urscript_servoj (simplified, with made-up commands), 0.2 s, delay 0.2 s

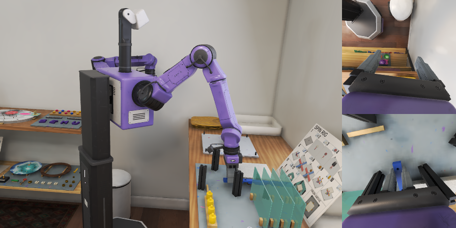R joints 151 31 -45 118 14 -19 -22, 297 -547 45, 6 -4 -100, 57 82 0, 19. L joints 168 82 24 125 -38 -117 32, 388 351 233, 0 0 -100, 71 71 0, 94. Torso joints 744. Base. Camera -562 -1345 666, 53 80 -29, 84 -54 5
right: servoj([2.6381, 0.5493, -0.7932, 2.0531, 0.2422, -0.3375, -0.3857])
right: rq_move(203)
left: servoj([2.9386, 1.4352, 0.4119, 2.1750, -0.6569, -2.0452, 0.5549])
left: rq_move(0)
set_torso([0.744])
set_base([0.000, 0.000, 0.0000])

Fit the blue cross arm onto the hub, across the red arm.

right: servoj([2.8182, 0.2714, -0.8363, 2.1335, 0.3206, -0.6119, -0.2394])
right: rq_move(254)
left: servoj([2.9360, 1.4328, 0.4127, 2.1733, -0.6579, -2.0415, 0.5519])
